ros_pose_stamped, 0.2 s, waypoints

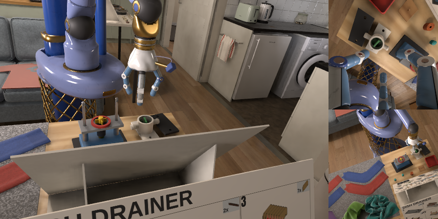R 486 3 954, 0 1 -100, -16 -99 -1, 67, tips 0 -42 146, 36 21 147, -36 21 147. Base. Camera 980 -381 1285, -61 61 -52, 65 75 12
pose: {position: {x: 0.4864, y: 0.0032, z: 0.9539}, orientation: {x: -0.997, y: 0.081, z: 0.000, w: 0.003}}
gripper: {position: 0.0675}
thumb: {thumb_x: 0.0000, thumb_y: -0.0418, thumb_z: 0.1464}
index: {index_x: 0.0363, index_y: 0.0207, index_z: 0.1466}
middle: {middle_x: -0.0360, middle_y: 0.0210, middle_z: 0.1465}
base: {forward: 0.0000, left: 0.0000, turn_left: 0.000}

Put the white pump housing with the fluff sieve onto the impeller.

pose: {position: {x: 0.4886, y: 0.0295, z: 0.9126}, orientation: {x: -0.995, y: 0.103, z: 0.000, w: 0.003}}
gripper: {position: 0.0677}
thumb: {thumb_x: 0.0000, thumb_y: -0.0416, thumb_z: 0.1463}
index: {index_x: 0.0360, index_y: 0.0208, index_z: 0.1465}
middle: {middle_x: -0.0359, middle_y: 0.0205, middle_z: 0.1464}
base: {forward: 0.0002, left: 0.0001, turn_left: 0.000}
